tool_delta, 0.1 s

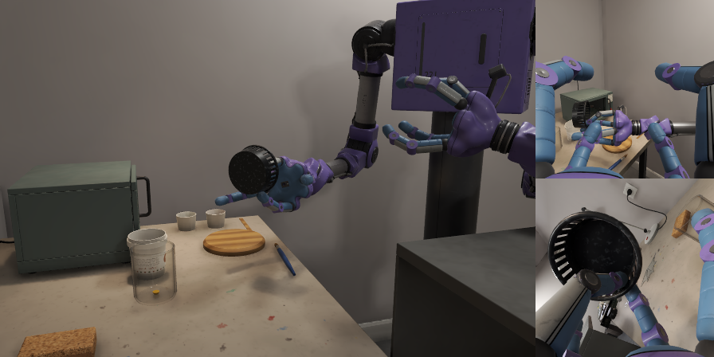R -15 241 974, -49 -6 -87, 24 95 -21, 0, tips 0 -8 178, 116 0 177, 0 8 178, -116 0 177. L 287 55 943, -78 -26 56, 56 -69 46, 113, tips 0 66 179, 67 0 179, 0 -66 179, -66 0 179. Camera 440, 0 21 98, 100 1 0

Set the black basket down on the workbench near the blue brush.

R505501501499503499500t500512492i500500500m500481488r500500500 L500500500500500500501t500500500i500500500m500500499r499500500
